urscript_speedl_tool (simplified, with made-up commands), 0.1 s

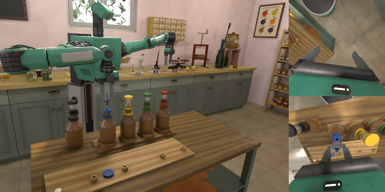R -175 289 911, 0 100 -1, 85 0 53, 36. L 206 197 1582, 0 100 0, 41 0 91, 110. Base. Camera 578, 1 30 95, 100 -4 0

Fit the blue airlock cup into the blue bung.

right: speedl(in_tool([-0.002, -0.001, 0.020, 0.00, 0.00, 0.00]), a=5)
right: rq_move(195)
left: speedl(in_tool([0.000, 0.000, 0.000, 0.00, 0.00, 0.00]), a=5)
left: rq_move(0)
set_base([0.000, 0.000, 0.00])
